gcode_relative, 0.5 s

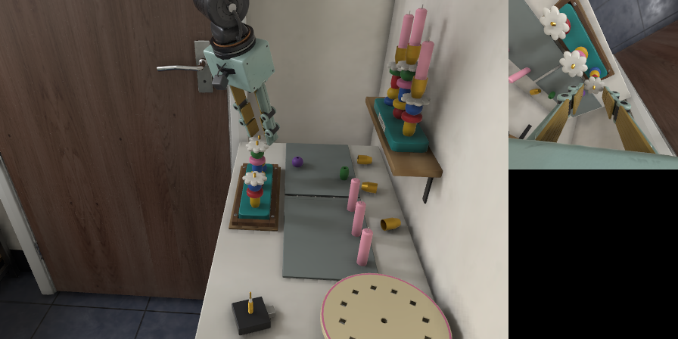R 653 628 142, 21 27 -94, -79 61 0, 50. Base. Camera 711 -254 599, -7 84 -54, 100 8 -1

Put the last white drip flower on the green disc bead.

G91 G1 X0.0 Y0.0 Z0.0 A0.0 B0.0 C0.0 S61.2
